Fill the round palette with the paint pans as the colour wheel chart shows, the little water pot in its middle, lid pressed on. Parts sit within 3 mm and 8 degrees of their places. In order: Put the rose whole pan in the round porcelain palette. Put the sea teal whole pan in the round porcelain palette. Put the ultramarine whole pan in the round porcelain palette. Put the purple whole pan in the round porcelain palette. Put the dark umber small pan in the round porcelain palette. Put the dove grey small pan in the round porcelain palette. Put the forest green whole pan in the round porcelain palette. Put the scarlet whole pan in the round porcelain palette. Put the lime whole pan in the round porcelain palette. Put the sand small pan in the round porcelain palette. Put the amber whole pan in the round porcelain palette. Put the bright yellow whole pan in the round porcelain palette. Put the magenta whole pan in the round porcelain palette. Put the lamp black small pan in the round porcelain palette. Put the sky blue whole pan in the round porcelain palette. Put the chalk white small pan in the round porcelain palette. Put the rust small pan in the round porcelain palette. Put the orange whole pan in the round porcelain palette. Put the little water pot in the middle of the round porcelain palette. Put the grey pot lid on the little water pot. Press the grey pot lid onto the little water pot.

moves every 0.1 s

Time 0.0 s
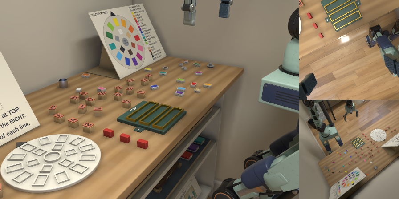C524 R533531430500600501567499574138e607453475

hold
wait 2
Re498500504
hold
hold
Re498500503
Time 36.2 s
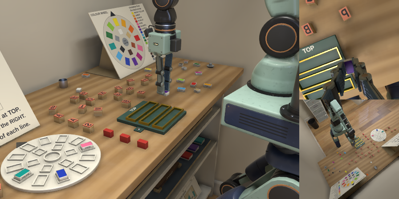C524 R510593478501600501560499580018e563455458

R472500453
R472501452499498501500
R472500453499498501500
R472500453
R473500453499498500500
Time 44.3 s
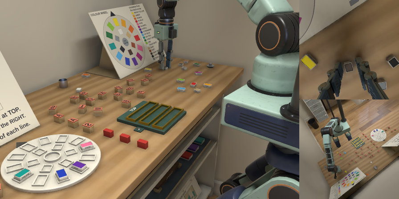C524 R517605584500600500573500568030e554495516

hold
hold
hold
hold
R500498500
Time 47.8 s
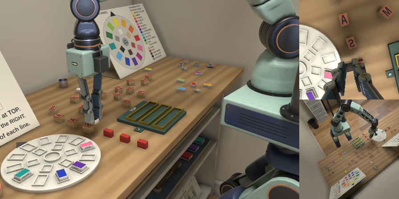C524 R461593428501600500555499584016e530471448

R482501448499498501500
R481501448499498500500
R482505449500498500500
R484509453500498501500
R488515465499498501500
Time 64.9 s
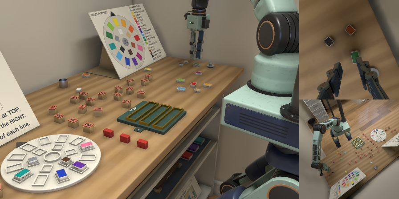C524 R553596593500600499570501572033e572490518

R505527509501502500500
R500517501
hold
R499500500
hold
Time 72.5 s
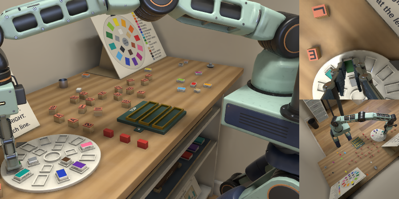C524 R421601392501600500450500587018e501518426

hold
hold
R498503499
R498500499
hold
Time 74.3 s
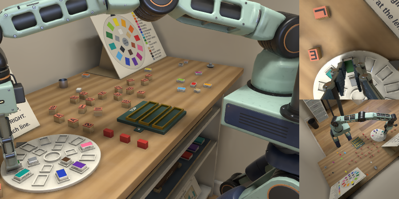C524 R421600392500600500450500587018e501518426

R501506501
R500507500
R500507500
hold
hold
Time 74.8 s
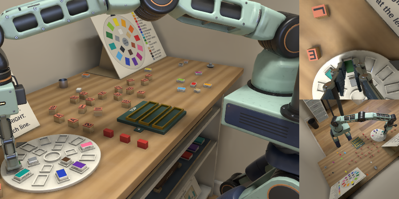C524 R421601392500600500450500587018e501518426

R499503499
R499500499
hold
R499501499
R498503499
R498505499
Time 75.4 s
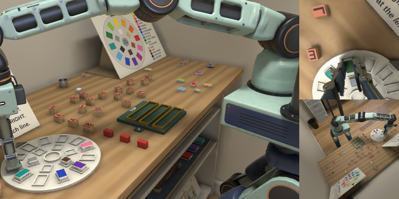C524 R421601392501600500450500587018e501519426

hold
R499506499
hold
hold
R499507498
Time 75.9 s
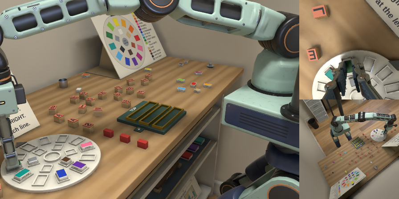C524 R421601393500600500450500587013e501518426

hold
R500504499
R501501501
R501500501
hold
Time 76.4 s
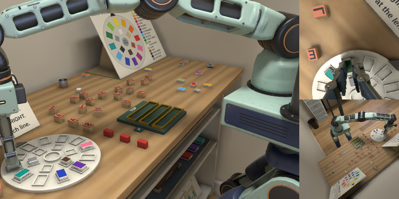C524 R421601393500600500450500587012e501517426

hold
R500496500500500500508
R500492500500500500519
R500488500
R500487500
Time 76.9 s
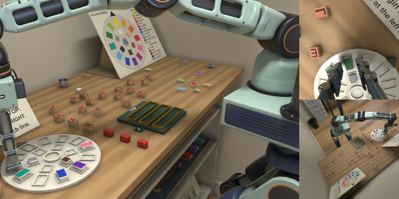C524 R421597393500600500450500587031e502516427

R500491500
hold
hold
R507496509500499500500
R517491520500497500500
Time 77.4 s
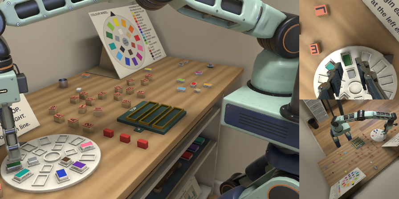C524 R424595395500600500449500586031e502512428

R526490531500496500500
R533496536500495500500
R536499540500494500500
R537499541500494499500
R537500540500495498500
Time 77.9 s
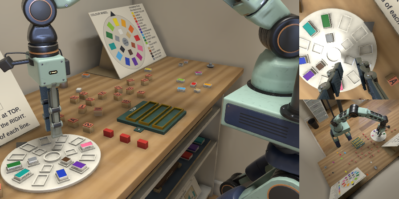C524 R442593416499600500441500581031e514487445

R536500540500495499500
R536500540500494499500
R536500541500494499500
R536500541500495499500
R536500540501495499500
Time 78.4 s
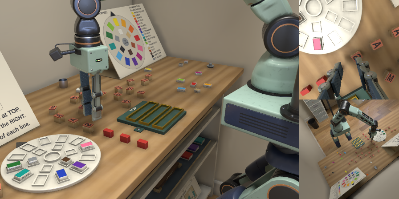C524 R460593436499600499434500575031e530472458

R535500540501494499500
R535500540500494499500
R535500540500495499500
R536500541501495499500
R535500540501494499500
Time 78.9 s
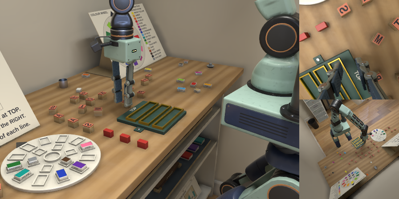C524 R482593461499600500425500566031e545464466

R536500541501494499500
R536500541500495499500
R535500540500495499500
R535500540501495499500
R535500540501494500500
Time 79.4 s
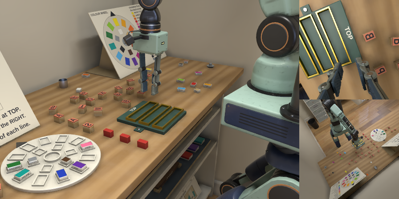C524 R501593483500600500419500558031e559459470

R536500540501494500500
R536500541501495499500
R536500541500495499500
R536500541500494499500
R536500541501494499500
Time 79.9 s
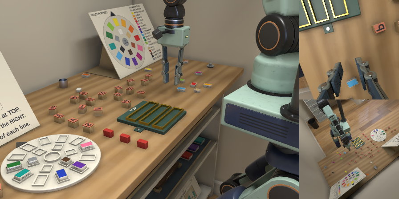C524 R521593505500600499413500549031e570457473

R536500541501495500500
R536501542501495500500
R536504541501494499500
R534511538501494499500
R530518533501495499500
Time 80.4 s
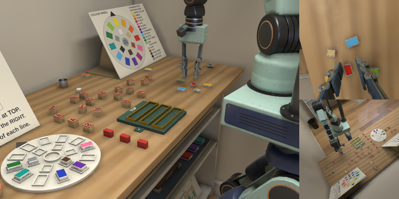C524 R540596527500600499408500539031e577459482

R517524519
R505525506501499500500
R500517500
hold
hold
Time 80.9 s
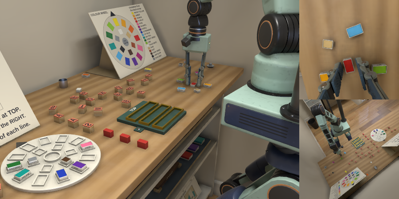C524 R543604530500600500407500538031e577464490

hold
R500500500500500500481
hold
hold
hold
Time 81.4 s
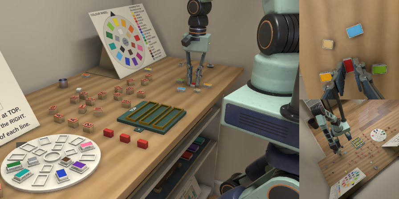C524 R543604530500600500407500538018e577464490

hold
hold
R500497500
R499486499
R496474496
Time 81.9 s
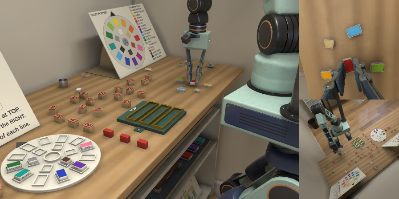C524 R543602530500600500407500538018e578462488

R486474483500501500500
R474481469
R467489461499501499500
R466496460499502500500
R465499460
